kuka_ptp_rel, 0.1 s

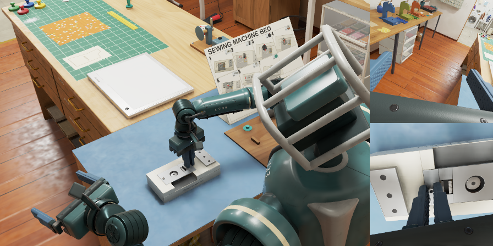R joints 80 22 -84 79 -99 90 -115, 520 -88 63, 0 -1 -100, 14 99 -1, 8. L joints -4 63 55 138 -117 74 31, 398 415 405, 99 5 -17, 6 -100 7, 110. Torso joints 407. Base. Camera -286 704 1082, 57 -56 -60, -74 -67 -8

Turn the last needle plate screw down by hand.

R: PTP_REL {A1 -0.02, A2 0.07, A3 0.08, A4 0.14, A5 -0.02, A6 0.06, A7 0.91}
R: GRIP(0.0)
